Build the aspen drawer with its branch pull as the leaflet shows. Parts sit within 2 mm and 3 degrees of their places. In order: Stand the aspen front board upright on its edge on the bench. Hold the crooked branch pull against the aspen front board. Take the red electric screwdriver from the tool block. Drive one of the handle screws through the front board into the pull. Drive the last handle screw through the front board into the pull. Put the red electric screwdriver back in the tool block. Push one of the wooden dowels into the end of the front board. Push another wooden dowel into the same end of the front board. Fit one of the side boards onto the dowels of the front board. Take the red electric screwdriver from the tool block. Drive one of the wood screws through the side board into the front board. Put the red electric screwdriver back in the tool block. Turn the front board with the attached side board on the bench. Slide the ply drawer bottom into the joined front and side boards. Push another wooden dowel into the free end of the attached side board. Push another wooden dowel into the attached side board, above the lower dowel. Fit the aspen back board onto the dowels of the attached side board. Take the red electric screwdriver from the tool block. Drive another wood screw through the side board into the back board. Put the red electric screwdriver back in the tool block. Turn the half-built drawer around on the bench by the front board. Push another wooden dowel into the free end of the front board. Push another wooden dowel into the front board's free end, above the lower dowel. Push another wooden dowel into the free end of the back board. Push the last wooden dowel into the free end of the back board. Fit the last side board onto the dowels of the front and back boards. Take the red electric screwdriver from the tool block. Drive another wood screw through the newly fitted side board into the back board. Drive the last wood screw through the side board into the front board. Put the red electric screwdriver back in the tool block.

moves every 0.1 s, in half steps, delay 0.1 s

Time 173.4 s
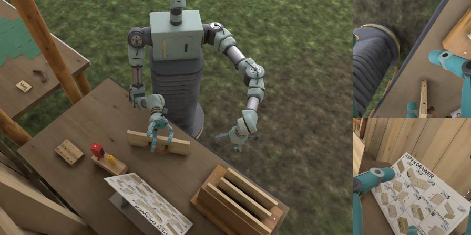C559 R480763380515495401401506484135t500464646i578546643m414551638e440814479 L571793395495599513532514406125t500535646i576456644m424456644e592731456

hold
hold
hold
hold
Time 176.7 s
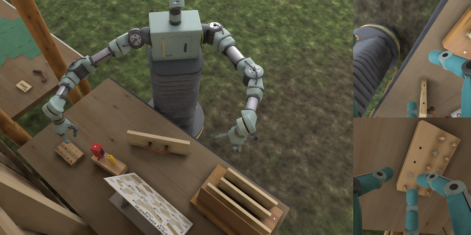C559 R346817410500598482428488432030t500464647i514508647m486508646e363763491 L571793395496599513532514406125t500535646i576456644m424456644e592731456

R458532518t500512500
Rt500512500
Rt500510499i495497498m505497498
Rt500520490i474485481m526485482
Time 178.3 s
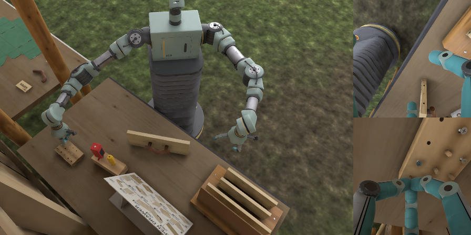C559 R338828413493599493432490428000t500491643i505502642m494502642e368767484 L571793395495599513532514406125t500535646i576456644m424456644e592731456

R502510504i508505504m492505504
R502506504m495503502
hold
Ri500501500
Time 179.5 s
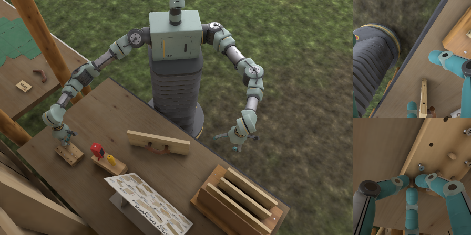C559 R338830413493599493431490428009t500488646i511507646m489506647e368768483 L571793395495599513532514406125t500535646i576456644m424456644e592731456

Rt500504500i496497500m504497500
Rt500504501i496497500m504497500
Rt500500499i498499499m502499499
Rt500503498i494497496m507497496
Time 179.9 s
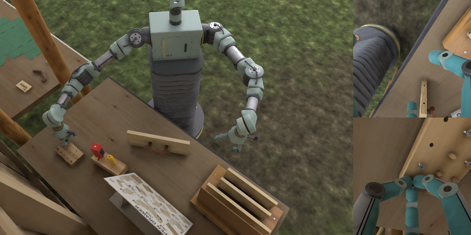C559 R338830413493599492431490428003t500492647i509505648m491505648e369768483 L571792395495599513532514406125t500535646i576456644m424456644e592731456

Rt500506496i490494493m511494493
Rt500507496i489494493m511494493
hold
R502500502i490495494
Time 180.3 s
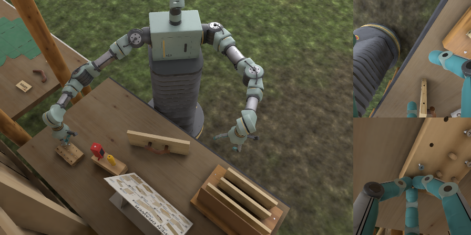C559 R338830413493599493431490428001t500492645i508504646m492504646e369768483 L571793395495599513532514406125t500535646i576456644m424456644e592731456

R502498502 L491498505500502500500t500521500i488507502m513507502
R502494502 L473498505498506500500t500518500i485509502m516509502
R502488502 L441500508496512500500i486508502m514508502
R502478502 L402502513494520499500t500505499i489507500m511507500
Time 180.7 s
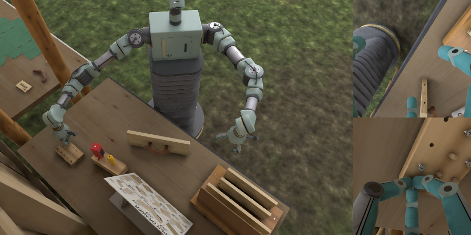C559 R338830413493599493431490428001t500492645i508504646m493504646e369768483 L569793395496599513530514406116t500552647i564463646m436463646e592731456

R502466502 L370504516492528499500t500502500i489506500m511507500
R502456504 L349504520492532499500t500511500i490506500m511506500
R504450502499498506500 L337504520490536501500t500512500i490506500m510506500
R508448501499496514500 L333504520490536501500t500493500i484510500m516509500
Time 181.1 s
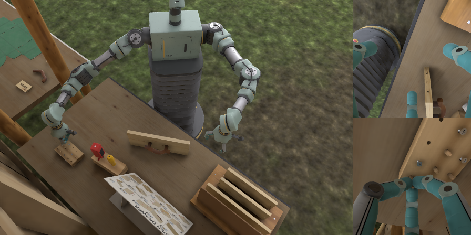C559 R338826413493599492431489428001t500492645i508504646m493504646e368766484 L551793397498599510517510402103t500559647i552470646m449470646e587731454

R516450498497490528500 L331504520490536501500t500499500i498502500m503502500
R524458496494482544500e485502527 L331504520490536501500t500495500i499500500m501500500
R531464493493476556500 L333504520490534501500t500499500i503498500
R535470491492470565500 L335502518490534501500t500496500
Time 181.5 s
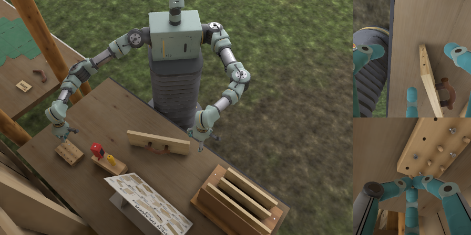C559 R339819412479597490438479425001t500492645i508504646m493504646e365764487 L526794399499600505499505400092t500558647i545474647m455474646e575732449

R537468490489468569500 L354502518490530501500t500493500i491506499m509506499
R539468490489466569500 L382500515492524501500t500476497i470517493m530518493
R539466490489466569500 L420500512494518499500t500499500i502499500m498499500
R539466490489464569500 L457500508t500505500
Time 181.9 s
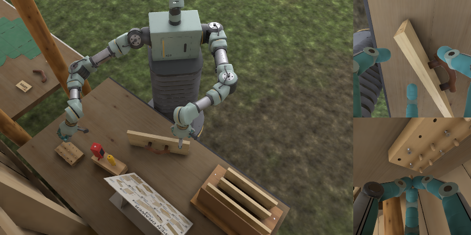C559 R343815410449584480462457418001t500492645i508504646m493504646e363765492 L504795401500600501484501401058t500542646i530483644m470483644e560732446

R539464490487464569500 L482498504
R541464490487462569500
R541462492487462569500
R541462492487462569500
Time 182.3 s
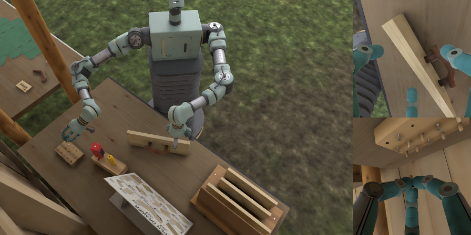C559 R348810408428560464496445417001t500492645i508504646m493504646e363768494 L500795401500600500480500402089t500553646i545474647m455474646e555732446

R543462492487462569500
R547460492485462569500
R549460495485462569500
R553460497485460569500
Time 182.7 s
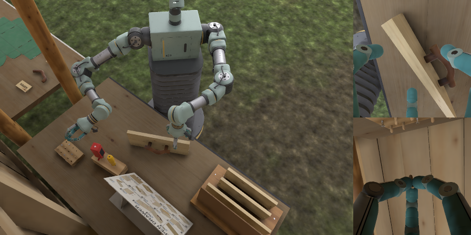C559 R354804406421530446531445423001t500492645i508504646m493504646e364771496 L500795401500600500480500402090t500553646i546474647m454473646e555732446

R552462499487460569500
R556462499487460569500e500502504
R558464500487460569500e498498502
R560466500487460569500e498496500
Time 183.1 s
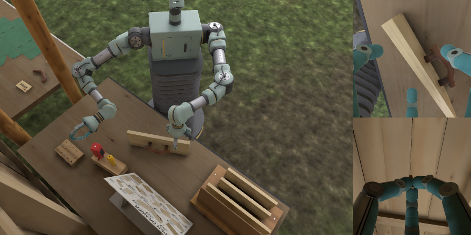C559 R362798405429499430564457436001t500492645i508504646m493504646e364772498 L500795401500600500480500402090t500553646i546474647m454473646e555732446

R562468502485460569500e498496500
R564472504485460569500
R566476506487460569500
R567480509487460569500
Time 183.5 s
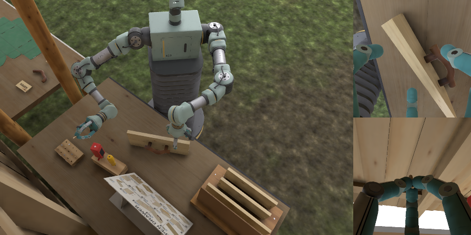C559 R371793404450472418586480454001t500492645i508504646m493504646e363771498 L500795401500600500480500402090t500553646i546474647m454473646e555732446

R567484509487460569500
R567488511487458569500
R569494511487458569500
R569500513487458567500
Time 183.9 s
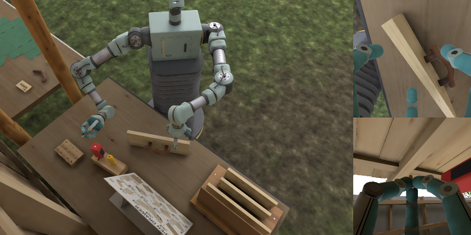C559 R382790405480454413596510473001t500492645i508504646m493504646e363770498 L500795401500600500480500402090t500553646i546474647m454473646e555732446

R569506515487458567500
R567512515487458567500
R565518516487458567500
R563524518487458569500
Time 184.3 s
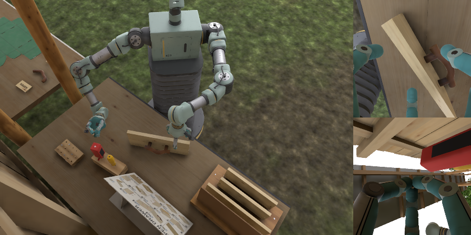C559 R393791406516448416590542491001t500492645i508504646m493504646e362769498 L500795401500600500480500402090t500553646i546474647m454473646e555732446

R561532518487458569500e506490475
R558538520487458569500
R554546519487458567500
R550552521487458567500
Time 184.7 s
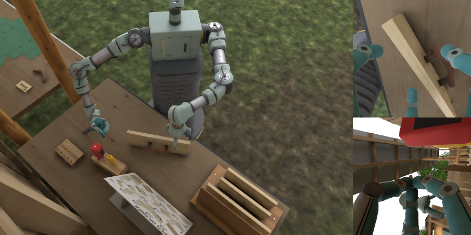C559 R402796409551454427571570505001t500492645i508504646m493504646e363767495 L500795401500600500480500402090t500553646i546474647m454473646e555732446

R544558520488456565500
R540564520488456565500
R536570520488456565500
R534574521485456567500
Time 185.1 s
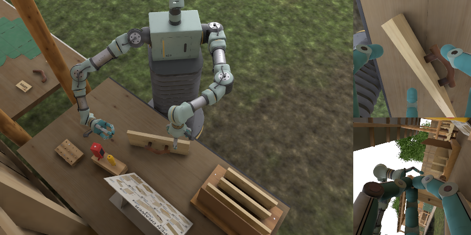C559 R410806412578472444542590512001t500492645i508504646m493504646e365767491 L500795401500600500480500402090t500553646i546474647m454473646e555732446

R528578521485456567500
R522582520484454565500
R520580518484458561500
R521574516487462553500
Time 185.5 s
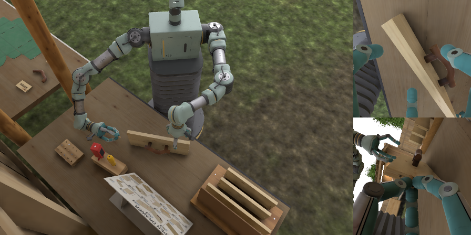C559 R414819415594497465507599510001t500492645i508504646m493504646e368768484 L500795401500600500480500402090t500553646i546474647m454473646e555732446

R525560510490470541500
R530546505493480527500
R532530501
R528518501
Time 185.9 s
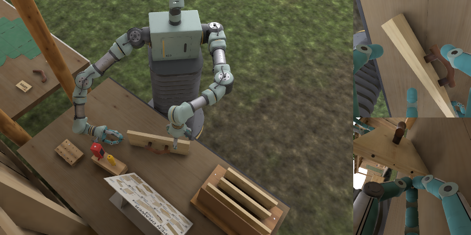C559 R418829417597516479485599504001t500492645i508504646m493504646e372769478 L500795401500600500480500402090t500553646i546474647m454473646e555732446

R520508500
R514502501500500502500
hold
hold
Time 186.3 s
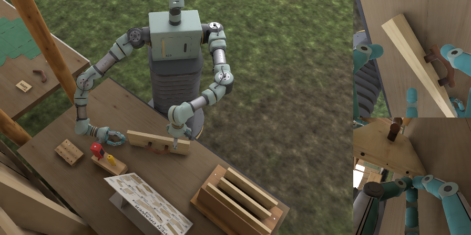C559 R421831417596518480483598504001t500492645i508504646m493504646e374769477 L500795401500600500480500402090t500553646i546474647m454473646e555732446

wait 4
R506496503 L506498503
hold
hold
hold
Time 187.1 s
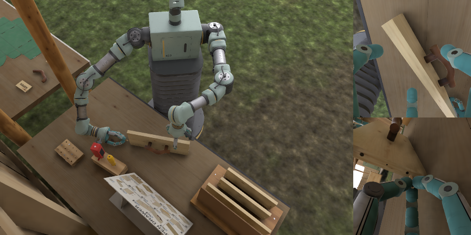C559 R421831417596518480483598504001t500492645i508504646m493504646e373769477 L500795401500600500480500402090t500553646i546474647m454473646e555732446

hold
L503512508t500496500i497502500m503502500
L503528512t500488500i490506500m510506500
L502560516502500502500t500488500i489506500m511506500
Rt500506497i490494493m510494493 L502588516t500488500i490506500m510506500e498570500
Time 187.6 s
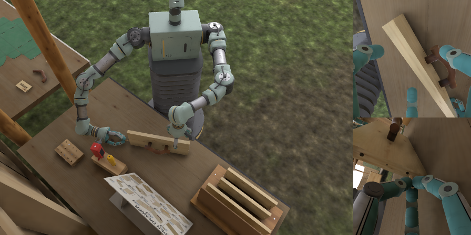C559 R421831417596518480483598504001t500492645i508504646m493504646e373769477 L500797402500600500480500402083t500549647i543475647m457475646e556733446

L501610512t500488500i490506500m510506500e494586503
L501620508t500488500i490506500m510506500
L501610506t500488500i489506500m510506500
L502594504t500488500i489506500m510506500
